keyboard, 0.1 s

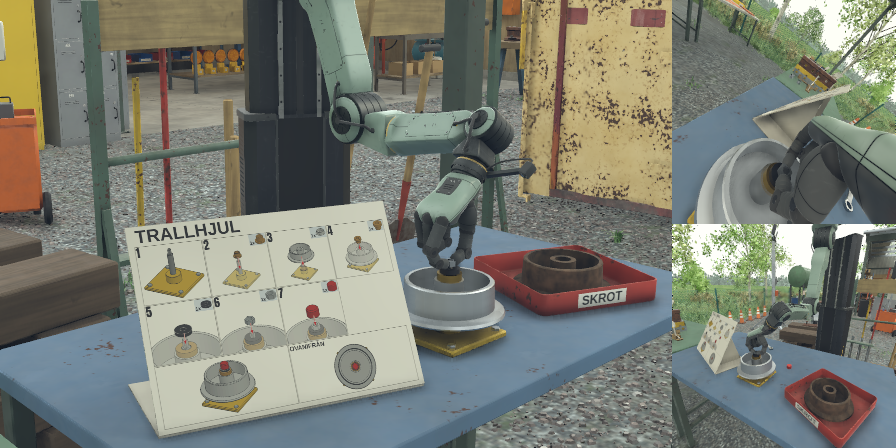R 196 488 1560, -1 100 -3, -73 -3 -68, 5, tips 22 38 128, 24 71 130, 8 54 76, -14 51 67. Base. Camera 614, 0 25 97, 100 0 0

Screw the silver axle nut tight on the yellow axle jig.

> e8 x5
